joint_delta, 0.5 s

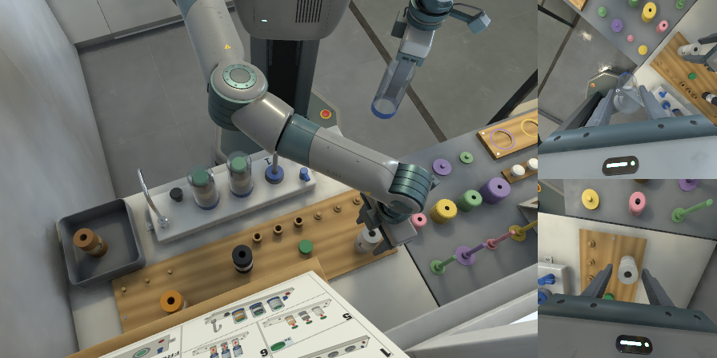R joints 95 -13 -99 53 100 -85 133, 652 184 83, 0 0 -100, 92 38 0, 68. L joints 143 48 -112 134 -52 81 147, 375 216 286, 0 0 -100, 94 -34 0, 57. Torso joints 592. Base. Camera 933 -56 964, -43 1 -90, -1 100 1

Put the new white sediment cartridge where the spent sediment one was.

R499498497496502502497467 L500500500499501500500489 B500500500
